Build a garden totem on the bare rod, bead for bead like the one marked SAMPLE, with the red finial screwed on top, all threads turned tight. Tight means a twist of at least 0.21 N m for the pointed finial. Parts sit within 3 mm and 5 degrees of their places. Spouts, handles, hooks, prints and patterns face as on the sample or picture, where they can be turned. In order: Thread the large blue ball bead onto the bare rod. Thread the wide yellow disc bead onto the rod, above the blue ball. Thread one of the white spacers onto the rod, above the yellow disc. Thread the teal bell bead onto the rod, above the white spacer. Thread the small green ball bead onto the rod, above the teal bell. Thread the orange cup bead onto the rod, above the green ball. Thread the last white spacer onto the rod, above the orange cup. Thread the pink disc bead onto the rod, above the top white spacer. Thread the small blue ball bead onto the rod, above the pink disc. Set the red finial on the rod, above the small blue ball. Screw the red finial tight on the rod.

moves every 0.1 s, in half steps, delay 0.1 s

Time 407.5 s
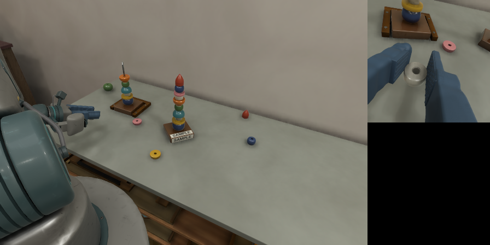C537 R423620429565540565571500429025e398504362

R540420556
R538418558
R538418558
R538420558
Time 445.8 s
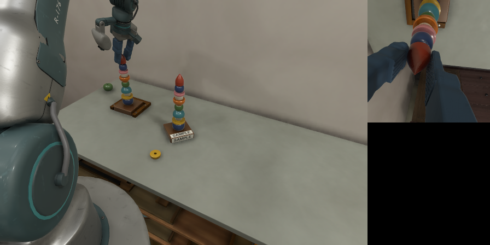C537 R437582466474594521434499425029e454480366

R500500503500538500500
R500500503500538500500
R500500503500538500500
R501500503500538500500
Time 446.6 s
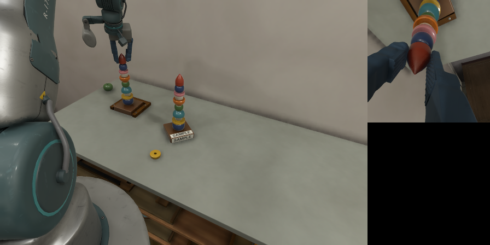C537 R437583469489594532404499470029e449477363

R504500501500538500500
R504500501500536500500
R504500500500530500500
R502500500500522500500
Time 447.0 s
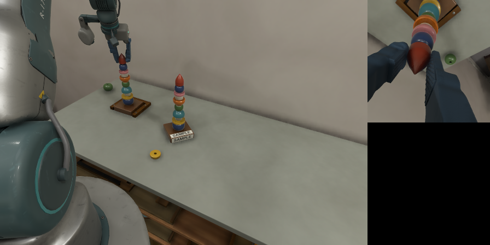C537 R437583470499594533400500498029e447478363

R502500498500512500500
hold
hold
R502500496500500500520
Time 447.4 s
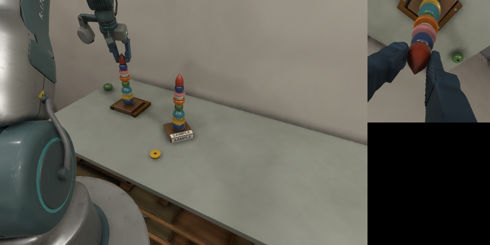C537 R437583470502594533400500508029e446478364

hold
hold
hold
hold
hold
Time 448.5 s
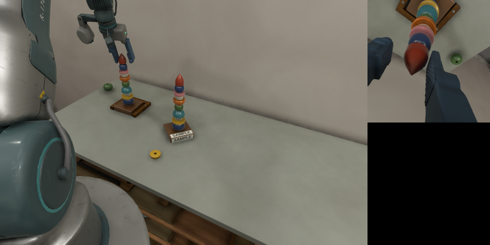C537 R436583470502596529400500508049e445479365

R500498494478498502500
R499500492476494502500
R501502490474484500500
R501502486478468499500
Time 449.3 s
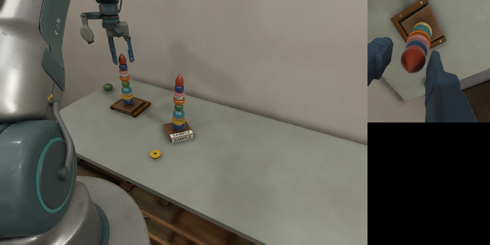C537 R436584466499600501409500459049e446492374

R514496483498390499500
R518496486500388500500
R517498490500388500500
R519498494502388499500
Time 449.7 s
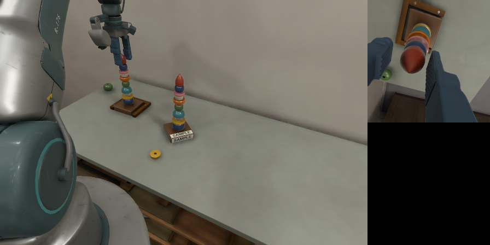C537 R439584463499600499468499405049e447490373

R522498497502390498500
R520496500500390498500
R517496505500388500500
R516496509500388500500
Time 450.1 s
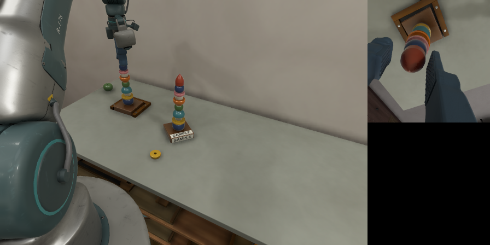C537 R443584463500600499548499412049e449490373

R515496510500392500500
R510498510501408499500
R505498509502430499500
R503496503500460500500
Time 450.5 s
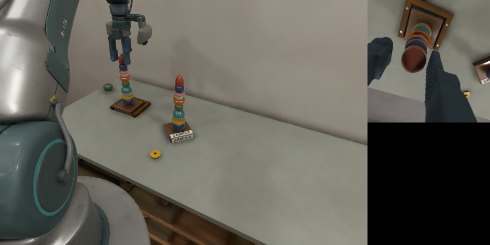C537 R446584466500600499592500462049e450492375

R502496499500486500500
hold
hold
R498496498
R492494502500500500460
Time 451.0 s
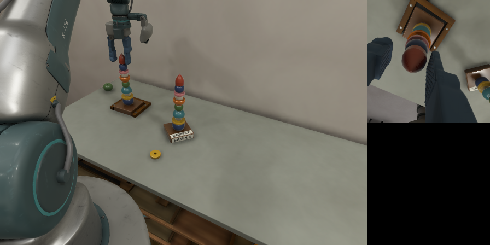C537 R446584467500600499598499479049e450493376

R494496499500500500460
R498496498500500500460
R499496496500500500460
R499496496502500500490
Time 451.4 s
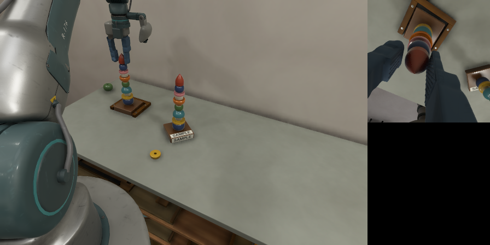C537 R445584467500600498598499479030e449494376

R501496496502500502490
R501496496500504502490
R501496494500526502500
R498496492500552502500
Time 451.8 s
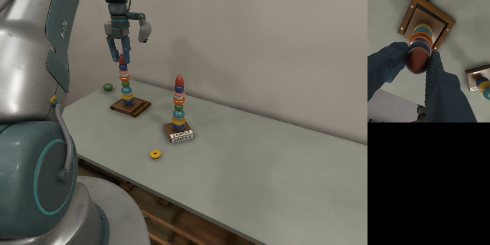C537 R445584467501600499597499478029e449494376

R497496488501578502500
R494496487501594502500
R492496488501604502500
R490496490501610501500
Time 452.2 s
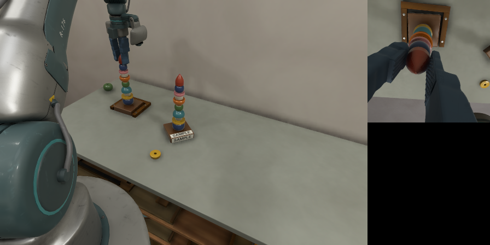C537 R444584466501600498573498431029e449492375

R489496492502610501500
R487496494502610501500
R488496498502610500500
R488496500502610500500
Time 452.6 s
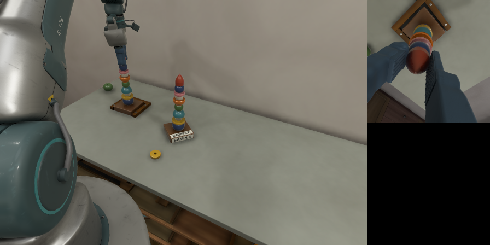C537 R441584465500600498500498400029e448492374

R490496502502612500500
R491496504503612501500
R493496507503610500500
R495496509501610499500
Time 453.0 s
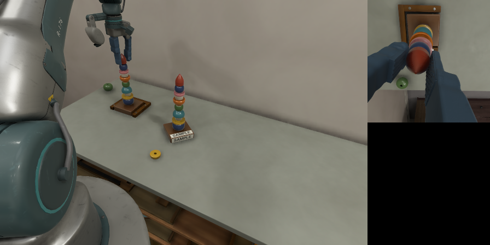C537 R438584466500600498426498433029e447493375

R497496510503610499500
R499496510503610499500
R503496510502610498500
R505496510502610498500
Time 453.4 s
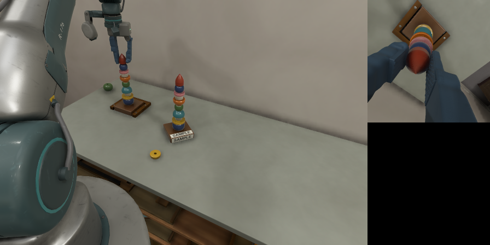C537 R438584468499600499400499508029e446495377

R507496508501610498500
R508496507499612498500
R511496504500612500500
R513496503500610500500
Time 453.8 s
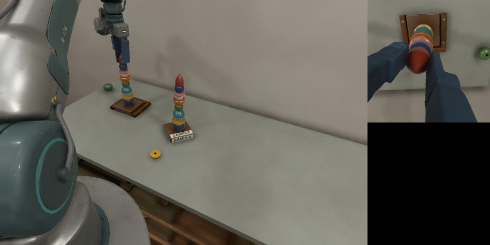C537 R439584471500600499439500579029e447498378

R514496498498610499500
R515496498499610498500
R514496493500610498500
R513496492500610500500
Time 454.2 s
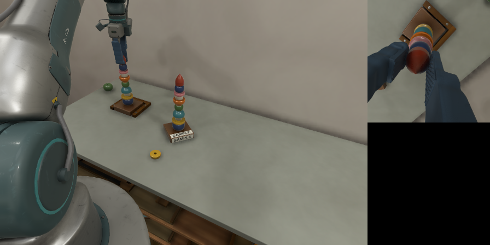C537 R441584472500600500516500599029e448499379

R511496489498608501500
R510496489498604501500
R507496487499588501500
R505496489499566502500
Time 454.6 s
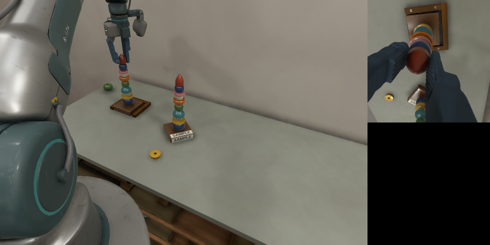C537 R444584470501600500582500557029e449497378

R504496493499536502500
hold
R501496496499502502500
hold
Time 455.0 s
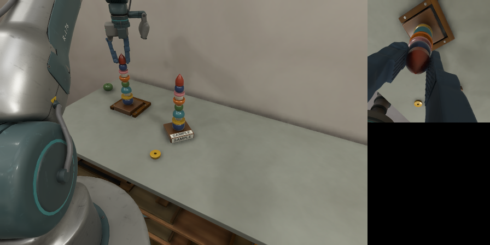C537 R444584469501600499596500529029e449496377

hold
R501496496500500500518
hold
R501496496499500502500
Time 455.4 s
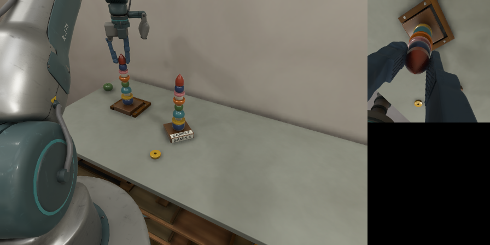C537 R444584469501600499596499528038e449496377

hold
hold
R504498499
R506498500500496500500
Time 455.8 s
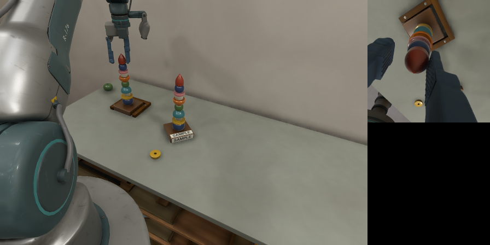C537 R444584469500600499596500528047e449496377

R505498504500474500500
R502496507500448500500
R497496507500422500500
R491496509500404500500
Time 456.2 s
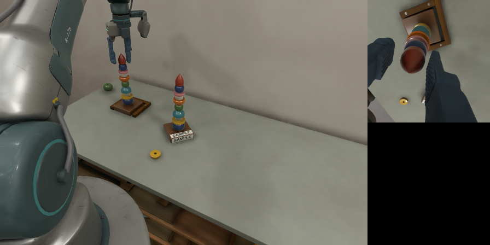C537 R445584471500600499585500553047e450498378

R485496506502394501500
R483498505501390501500
R484496500500390500500
R482498497500390500500
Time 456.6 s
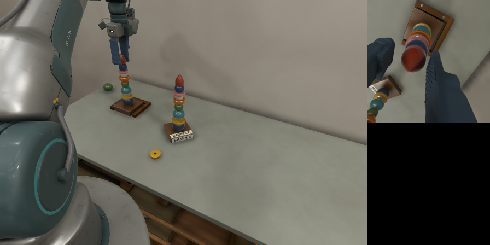C537 R442584473500600499522501598047e448501380

R483496494500388500500
R485496491502388500500
R485496487502390501500
R487496482500390500500
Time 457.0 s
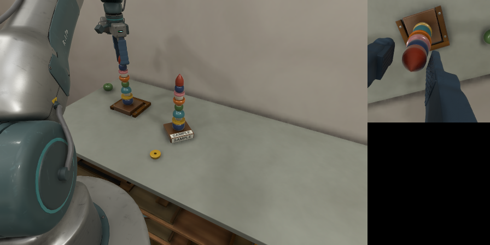C537 R438584472500600500443500582047e446500379

R490498481500390500500
R494498479500388500500
R499496479500388500500
R501496477498390500500
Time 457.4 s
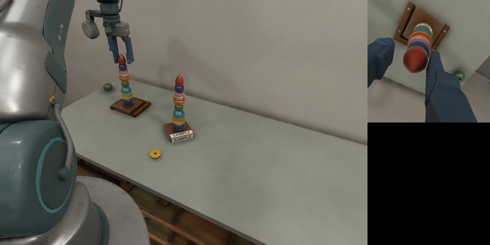C537 R436584469500600500401500513047e445496377

R506496480498390500500
R509496481500390500500
R514498482500388500500
R516496484500388500500
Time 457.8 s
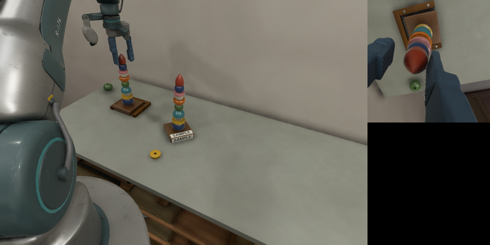C537 R437584465500600499423499436047e446492375

R517496489500390500500
R518496491500390500500
R519498495499388498500
R520496499502388498500
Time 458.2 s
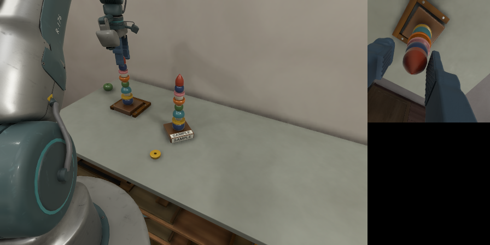C537 R441584463499600499496499400047e448490373

R518496503500390500500
R517496505500390500500
R515498510500392500500
R512498510500396500500
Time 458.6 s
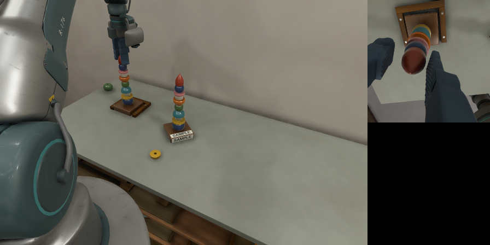C537 R444584465500600499571499429047e449491374

R508496509502412499500
R504496507502434499500
R503496501500464500500
R502498500500488500500
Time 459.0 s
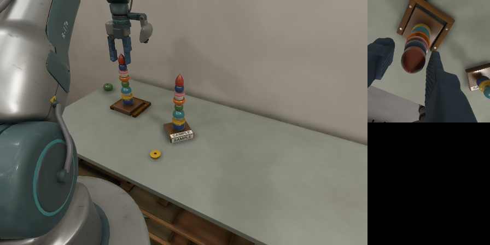C537 R446584467500600499598499480047e450494376

hold
hold
R495496497
R489496496500500500460
R491498496500500500460
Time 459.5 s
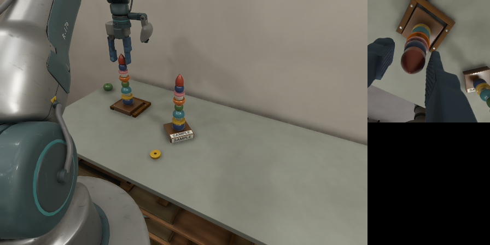C537 R445584468500600499598499482047e450494376

R497498496500500500460
R499498496500500502460
R500496498502500502469
hold
